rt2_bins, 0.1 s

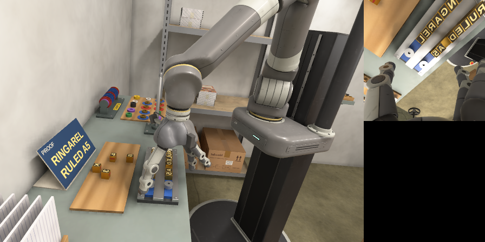R 504 150 66, 0 0 -100, -94 -33 0, 152, tips 0 -87 178, 30 125 156, 0 89 179, -30 122 159. Base. Camera 726 636 463, -40 -83 -39, -91 38 13

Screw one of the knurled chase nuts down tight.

0 128 128 128 128 128 128 0 128 128 128 128 128 128 128 128 128 128 126 129 128 128 128
